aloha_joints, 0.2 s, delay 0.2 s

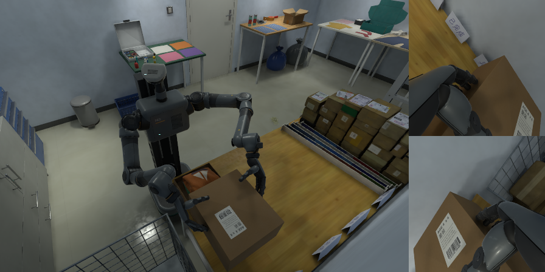R joints 47 25 -11 94 41 -77 114, 739 -103 299, 37 89 -27, 64 -46 -61, 96, tips 17 -13 122, 29 106 123, 6 107 125, -18 107 121. L joints 77 72 -72 102 73 -37 143, 734 135 296, 42 -87 -28, -62 -49 61, 96, tips 16 12 122, 29 -106 123, 6 -107 125, -18 -107 121. Torso joints 551. Base. Camera 1092 -308 1103, -64 37 -68, 50 87 0
[1.352, 1.251, -1.253, 1.774, 1.273, -0.637, 2.494, 1.00, 0.016, 0.012, 0.122, 0.029, -0.106, 0.123, 0.006, -0.107, 0.125, -0.018, -0.107, 0.121, 0.828, 0.431, -0.189, 1.640, 0.723, -1.349, 1.993, 1.00, 0.017, -0.013, 0.122, 0.029, 0.106, 0.123, 0.006, 0.107, 0.125, -0.018, 0.107, 0.121, 0.551, 0.000, 0.000, 0.000]

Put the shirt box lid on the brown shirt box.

[1.333, 1.399, -1.265, 1.976, 1.218, -0.613, 2.597, 1.00, 0.017, 0.012, 0.122, 0.029, -0.106, 0.123, 0.006, -0.102, 0.125, -0.018, -0.108, 0.121, 0.726, 0.432, -0.178, 1.845, 0.701, -1.425, 2.060, 1.00, 0.017, -0.013, 0.122, 0.029, 0.106, 0.124, 0.006, 0.102, 0.125, -0.017, 0.106, 0.121, 0.551, 0.000, 0.000, 0.000]
